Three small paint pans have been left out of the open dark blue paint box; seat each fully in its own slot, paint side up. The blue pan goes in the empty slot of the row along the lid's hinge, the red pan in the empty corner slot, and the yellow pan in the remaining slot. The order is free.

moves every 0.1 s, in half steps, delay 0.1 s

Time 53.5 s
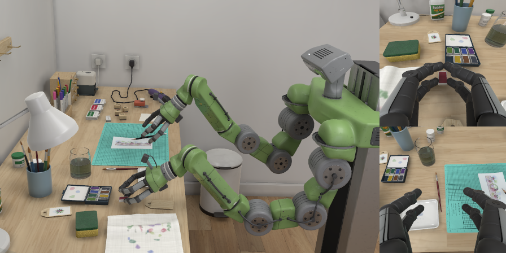C522 R470666648433574497495500600078t518453647i518547647m482547647r482453646e565674662 L455689575417556497496500600000t518509644i518495643m482485646r482516647e565705576

L433482515500504458500
L435490515499504464500
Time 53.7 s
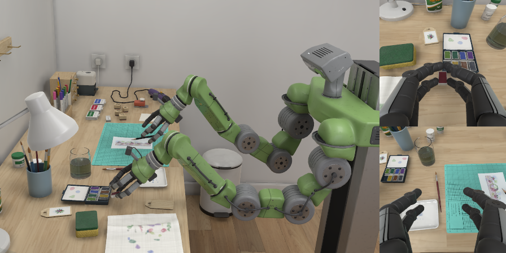C522 R470666648433574497495500600078t518453647i518547647m482547647r482453646e565674662 L448687577427569499498500600000t518509644i518495643m482485646r482516647e554691576

L450502511500502474500
L469512508500502486500
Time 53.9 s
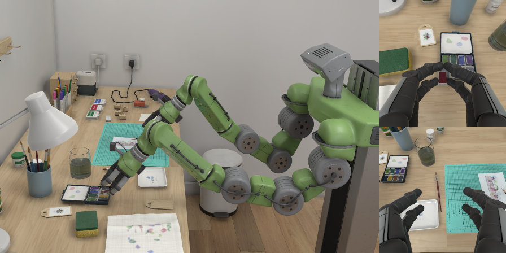C522 R470666648433574497495500600078t518453647i518547647m482547647r482453646e565674662 L441686579438579499499500600000t518509644i518495643m482485646r482516647e546676577

L485514506
L496506501500500500500
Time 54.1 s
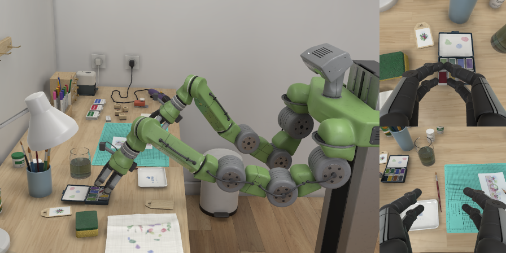C522 R470666648433574497495500600078t518453647i518547647m482547647r482453646e565674662 L437687579444583500500500600000t518509644i518495643m482485646r482516647e543668577

hold
L502500500
